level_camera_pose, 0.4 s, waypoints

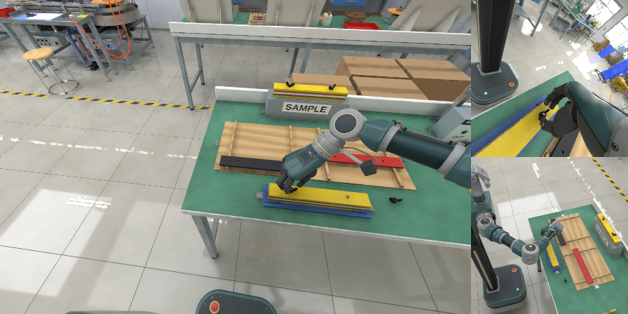R 170 495 288, 0 100 1, -94 0 -33, 27, tips 16 26 124, 24 67 125, 7 67 125, -10 40 66, -21 39 59. Base. Camera 572, 0 78 63, 100 0 0
R543624322500600501406500467027t500500500i500500500m500500500r500500500l500500500 B500500500

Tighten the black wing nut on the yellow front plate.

R543625322500600501432500427029t499499500i500502500m500502500l500500501
